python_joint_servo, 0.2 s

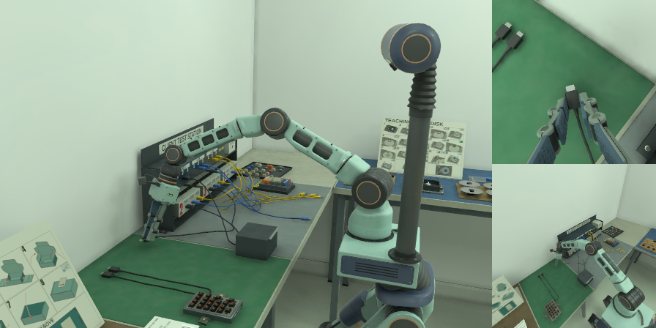R joints 9 58 25 61 -5 49 -49, 736 118 855, 22 30 -93, 80 -60 0, 20. Torso joints 294. Base. Camera -62 1463 1536, 31 -91 -27, -94 -33 2
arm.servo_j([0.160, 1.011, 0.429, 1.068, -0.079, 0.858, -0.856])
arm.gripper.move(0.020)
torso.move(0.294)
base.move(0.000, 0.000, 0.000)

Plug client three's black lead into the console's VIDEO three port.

arm.servo_j([0.160, 0.860, 0.377, 1.172, -0.048, 0.844, -0.674])
arm.gripper.move(0.000)
